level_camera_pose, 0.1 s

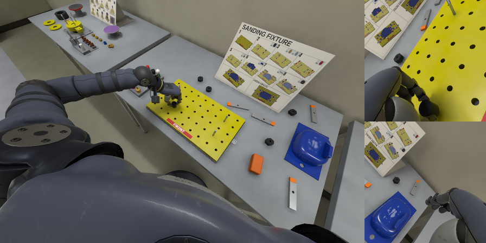R 549 261 58, 0 100 0, 43 0 90, 96, tips 15 -12 123, 21 106 124, 4 106 125, -13 107 122, -28 104 102. L -42 522 392, 0 100 0, -94 0 -33, 11, tips 15 -29 124, 15 -64 125, 7 -45 63, -10 -43 56, -22 -42 51. Base. Head 21 61. Camera 580, 0 88 48, 100 0 0
R637565265500600500543500590096t500500500i500500500m500500500r500500500l500500500 L489630348500600500406500467011t500500500i500500500m500500500r500500500l500500500 B500500500 E500500

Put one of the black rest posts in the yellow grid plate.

L489632348500600500406500467000t501485495i502515495r500501500
